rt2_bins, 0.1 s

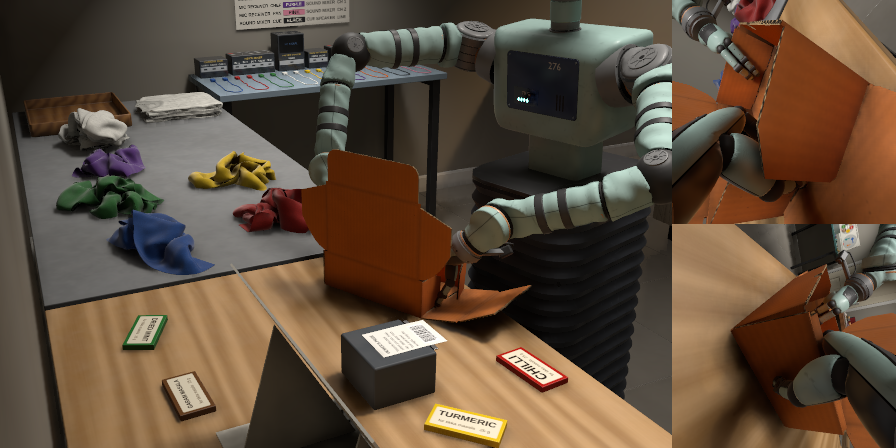R 525 -140 30, 40 13 -91, -20 98 5, 8, tips 14 45 100, 17 65 108, 4 66 104. L 507 92 15, 35 3 -94, -19 98 -4, 0, tips 12 -22 104, 17 -32 101, 4 -31 101. Base. Camera 1446 1010 686, -57 -74 -37, -79 62 -2

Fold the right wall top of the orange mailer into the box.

0 128 129 128 130 128 128 255 128 130 128 128 125 126 128 125 127 128 128 128 128 128 128 255 128 128 128 128 128 128 128 128 128 128 128 128
